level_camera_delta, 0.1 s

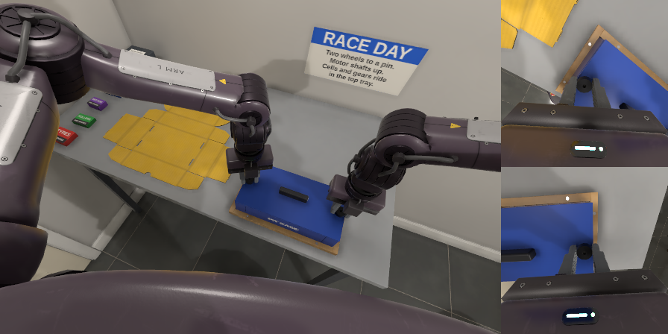R 234 562 228, 0 100 0, 94 0 -35, 26. L -3 563 325, 0 100 0, 99 0 13, 25. Base. Head 7 57. Camera 648, 0 84 54, 100 0 0

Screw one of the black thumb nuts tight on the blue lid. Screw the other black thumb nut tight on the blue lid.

R500501500500552500490 L500501500500553500490 B500500500
